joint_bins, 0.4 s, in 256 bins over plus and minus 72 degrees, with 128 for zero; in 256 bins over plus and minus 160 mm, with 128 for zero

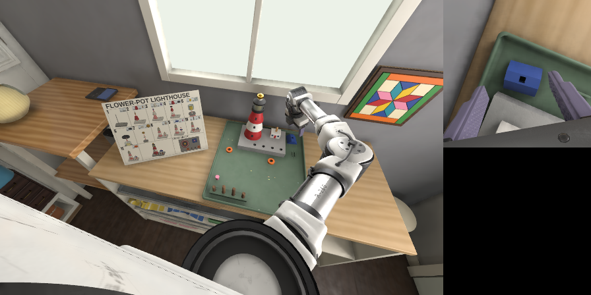R joints 35 87 -101 57 -107 74 76, 944 -137 97, 22 -27 -94, -76 -65 0, 72. Torso joints 675. Base. Camera 242 24 701, 60 20 -78, 32 -95 0

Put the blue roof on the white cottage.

119 126 128 113 128 135 150 167 128 128 128 128
